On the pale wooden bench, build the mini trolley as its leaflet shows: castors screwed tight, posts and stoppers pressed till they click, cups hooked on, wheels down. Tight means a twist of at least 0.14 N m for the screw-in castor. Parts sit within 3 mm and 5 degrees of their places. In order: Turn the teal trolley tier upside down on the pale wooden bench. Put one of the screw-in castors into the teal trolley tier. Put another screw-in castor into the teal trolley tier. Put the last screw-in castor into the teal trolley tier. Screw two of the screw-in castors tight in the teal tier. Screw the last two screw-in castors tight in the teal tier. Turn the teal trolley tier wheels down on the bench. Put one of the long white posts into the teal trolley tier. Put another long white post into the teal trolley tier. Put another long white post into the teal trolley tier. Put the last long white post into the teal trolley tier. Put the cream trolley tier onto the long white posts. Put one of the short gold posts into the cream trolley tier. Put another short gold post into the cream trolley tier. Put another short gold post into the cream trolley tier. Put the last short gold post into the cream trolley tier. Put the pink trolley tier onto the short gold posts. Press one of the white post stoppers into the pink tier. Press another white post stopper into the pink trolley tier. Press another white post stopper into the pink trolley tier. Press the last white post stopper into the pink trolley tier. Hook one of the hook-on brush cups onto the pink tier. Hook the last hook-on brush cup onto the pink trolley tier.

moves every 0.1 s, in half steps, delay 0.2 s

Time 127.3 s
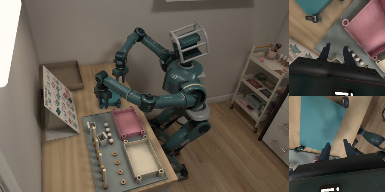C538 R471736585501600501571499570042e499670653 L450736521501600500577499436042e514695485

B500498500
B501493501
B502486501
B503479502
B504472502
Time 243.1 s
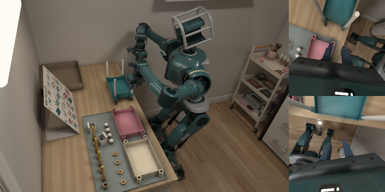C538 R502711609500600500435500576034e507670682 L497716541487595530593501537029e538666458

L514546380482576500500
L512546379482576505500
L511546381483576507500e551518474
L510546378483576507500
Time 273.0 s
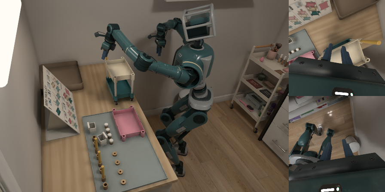C538 R541711659500600500475500597034e578670722 L445685579471595509527499596028e506653521

L501538374499476497500
L503538375499474497500
L504538373498474495500
L504538373498474495500e540524437
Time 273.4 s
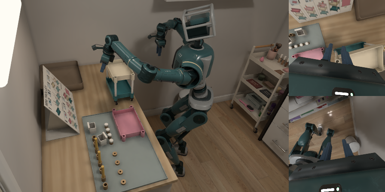C538 R541711659500600500475500597034e578670722 L445693552471596503510500600028e512659502

L502538372500476496500e542522441
L503536375499476497500
L504536373499474497500
L503538375499474497500
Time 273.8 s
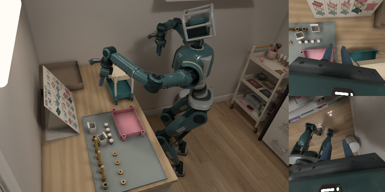C538 R541711659500600500475500597034e578670722 L446701526474597498492500600028e520664488

L503538375502476496500
L503538375500476496500
L503536375499474497500
L505538376499474497500
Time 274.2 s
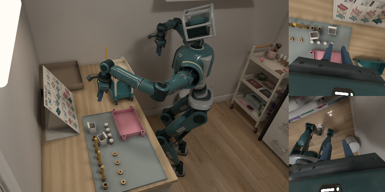C538 R541711659500600500475500597034e578670722 L447708500477597494474499596028e528670479

L505538376501476498500
L503538375501476498500
L502540381501476498500
L504542395499478497500
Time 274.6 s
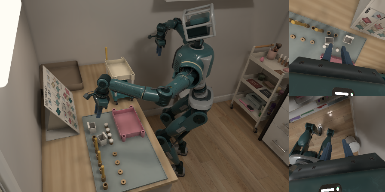C538 R541711659500600500475500597034e578670722 L448716474481598491457500590028e533674475

L504542419499484497500e492502507
L500540445500490500500
L499530470500494500500
L501524489
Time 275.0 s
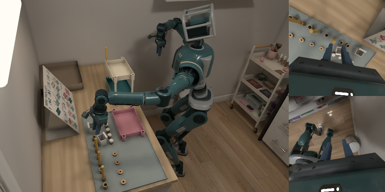C538 R541711659500600500475500597034e578670722 L449725454484598489445500583028e532676476

hold
L499504502
hold
hold
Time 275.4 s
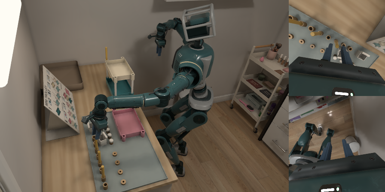C538 R541711659500600500475500597034e578670722 L449729452484598489443500582028e531677476

hold
hold
hold
L502500501
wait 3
L499508502499500502497
L499518502
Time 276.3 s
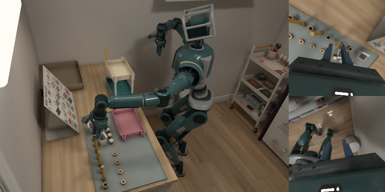C538 R541711659500600500475500597034e578670722 L449729452484598489443500582028e531677476

L501532503
L500542500
L500542500
L500534500
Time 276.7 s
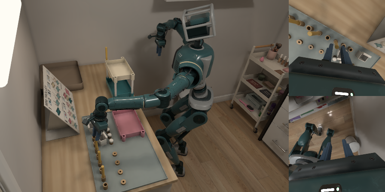C538 R541711659500600500475500597034e578670722 L449734453483598488443500582025e532678475

L499524502
L500514500
L500506500
hold
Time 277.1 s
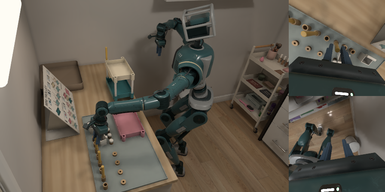C538 R541711659500600500475500597034e578670722 L449740453483598488443500582025e531680475

hold
L500500500500500500475
hold
hold
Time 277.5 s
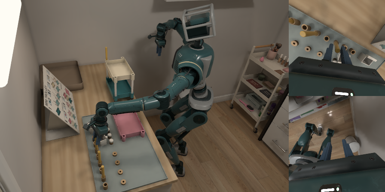C538 R541711659500600500475500597034e578670722 L449741453483598488443500582025e531681475

hold
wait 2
L500490500
L500478500
L500460500
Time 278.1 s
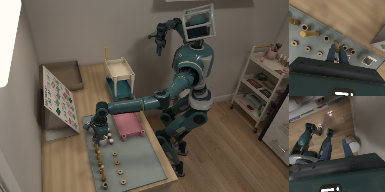C538 R541711659500600500475500597034e578670722 L449741453483598488443500582013e531681475

L499444502
L502432505
L502426514500504500500
L504430533500508500500
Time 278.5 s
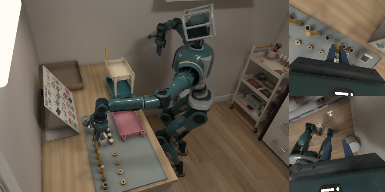C538 R541711659500600500475500597034e578670722 L449733453483598489443500582013e532679475

L508438557500512500500
L512444581500518500500
L514448596500522500500
L515452605501524498500e505486498
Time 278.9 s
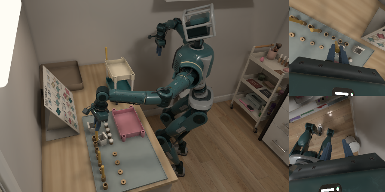C538 R541711659500600500475500597034e578670722 L450719459482598489448500585013e534676474

L515454607501524498500e501482503
L516454610501524498500
L516454610501524498500
L516454610502524501500
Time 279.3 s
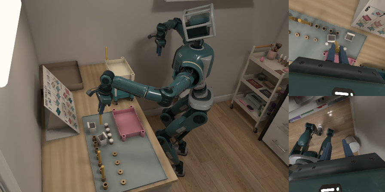C538 R541711659500600500475500597034e578670722 L453708480481598492462500593013e535673473

L515454607502524501500
L515454607500524500500
L515454607501524498500
L516454610501526498500e471464533
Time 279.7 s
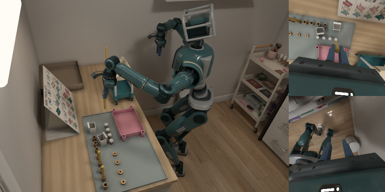C538 R541711659500600500475500597034e578670722 L456699502479598495478500598013e532670476

L516454608502524501500e472462535
L516452608502524501500e468462542
L516454608500524500500e468464547
L516454608500524500500
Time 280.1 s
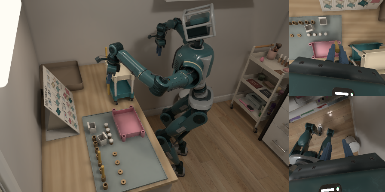C538 R541711659500600500475500597034e578669722 L459689524479598499496500600013e526663483

L516456608500524500500
L516462608502524501500
L516472608502524501500
L516482613500524500500
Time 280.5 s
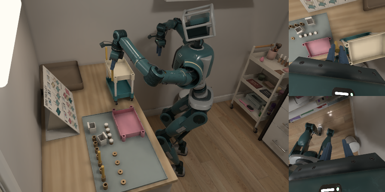C538 R541711659500600500475500597034e578670722 L462680547479598502513501599013e519655494

L517490615500524500500e475472570
L518494618500524500500
L518496618502524501500
L519498616502524501500
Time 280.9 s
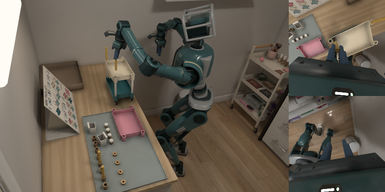C538 R541711659500600500475500597034e578670722 L466675570480598506530501595013e513650507

L517498615502524501500
L517496615500524500500
L517496615500524500500
L516502608502522501500
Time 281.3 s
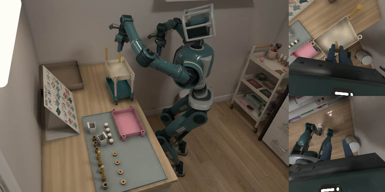C538 R541711659500600500475500597034e578670722 L469675594481598510546500589013e509646524

L514508598502520501500
L512516577502516501500
L508524553502512501500
L503524526
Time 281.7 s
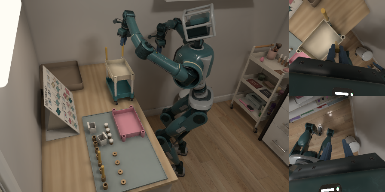C538 R541711659500600500475500597034e578670722 L473675617483598513560500580013e508646544

L501520507
L502512501
hold
hold
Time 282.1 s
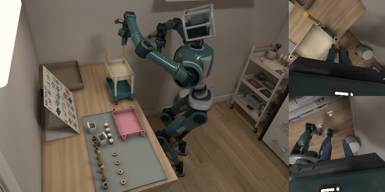C538 R541711659500600500475500597034e578670722 L474679624483598514564500577013e507648548

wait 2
L494504504
L490510506498500499500
L488514510
L490512511
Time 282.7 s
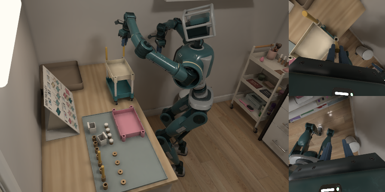C538 R541711659500600500475500597034e578670722 L473680624483598514564500577013e507648549

L493508505
L497508501
L500510500
L500510500
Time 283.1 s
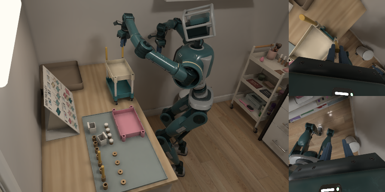C538 R541711659500600500475500597034e578670722 L471683626484598513564500577013e506649551

L500512500
L500512500
L500508500
hold
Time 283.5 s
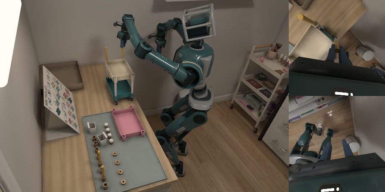C538 R541711659500600500475500597034e578670722 L471685626484598514564500577013e506650551

hold
L500506500
L500510500
L500514500
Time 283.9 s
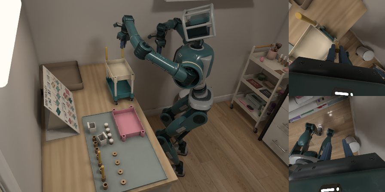C538 R541711659500600500475500597034e578670722 L471686626484598514564500577013e506651550

L500514500
L500514500
L500514500
L500518500501500498500
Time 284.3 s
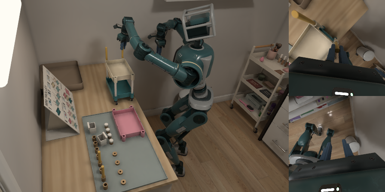C538 R541711659500600500475500597034e578670722 L471688626484598514564500577013e505652550

L498522499
hold
L497522501
hold
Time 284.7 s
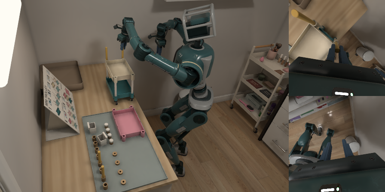C538 R542711659500600500475500597034e578670722 L472689626483598515564499577013e505652549

hold
L498510499
L500500500498500499512
L500500500
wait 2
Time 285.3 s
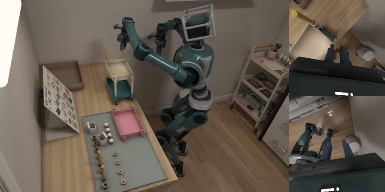C538 R541712659500600500475500597034e578670722 L471689626484598514564500577023e505652549

L500498500
hold
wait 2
L500492500
L500480500
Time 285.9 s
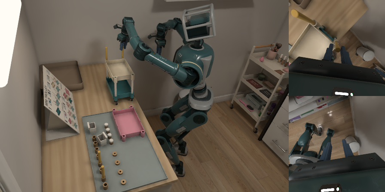C538 R541711659500600500475500597034e578670722 L472688626484598514564500577025e505652549

L501462498
L498452495500500500503
L492456480502496501500
L481470462502490501500
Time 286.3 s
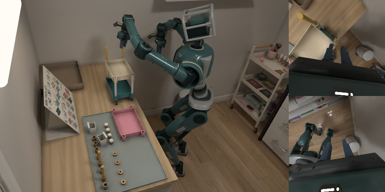C538 R541711659500600500475500597034e578670722 L472683626484598514564500577025e506650550

L468496433502486501500e497494447
L458522413501482503500
L451540399501478503500
L450548393501476503500
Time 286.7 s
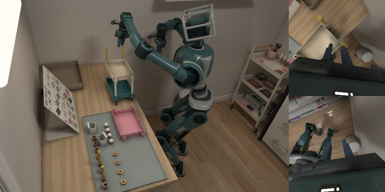C538 R542711659500600500475500597034e578670722 L467679616482597514558499582028e507648545

L449550391501474503500
L449550391501474503500
L449550391501476503500
L449552391501476503500
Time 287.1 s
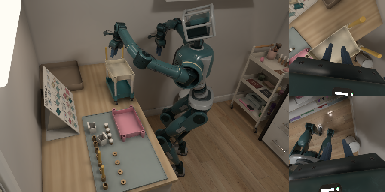C538 R541711659500600500475500597034e578670722 L457689594477597511543500590028e505653526

L448550388501476503500
L448550388501476503500
L449550391501476503500e517524446
L450552389500474504500
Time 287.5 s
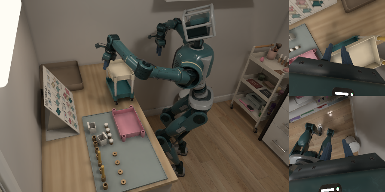C538 R541711659500600500475500597034e578670722 L446699571474596508526499596028e507660511

L449548391500474504500
L450550389498474504500
L448552388498476504500
L449550391500476504500
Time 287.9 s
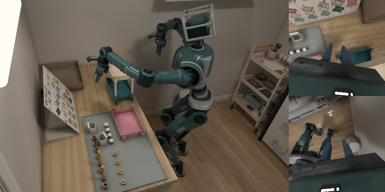C538 R541711659500600500475500597034e578670722 L436710548471596503508499600028e510665501

L453546399501478503500
L462538415499482502500
L472526438499486502500
L482516460498490504500
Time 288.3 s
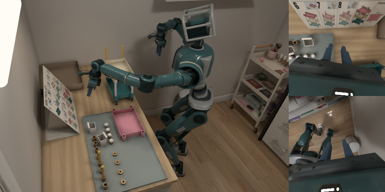C538 R541711659500600500475500597034e578670722 L426720526469595498492499600028e512671497

L491508482
hold
L500500500500500500500
hold
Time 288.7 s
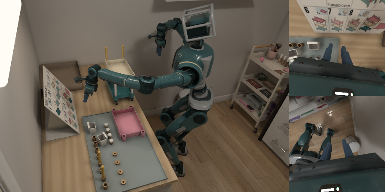C538 R541711659500600500475500597034e578670722 L423723519468595496487500599028e511673496

B500501501
B502502509
B505506522
B509510539
B512515553
B515518564
